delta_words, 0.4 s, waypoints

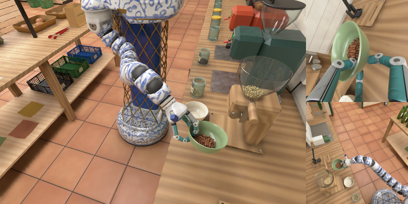R 155 537 375, 65 54 -53, -54 82 19, 29, tips 0 8 133, 21 21 134, -21 21 135. Camera 672, -1 69 72, 100 2 0

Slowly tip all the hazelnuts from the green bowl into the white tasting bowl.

R left 30 up 10 away 53 tipnear 12 ccw 10 tipleft 10 close 1t500513487i498490498m501490498
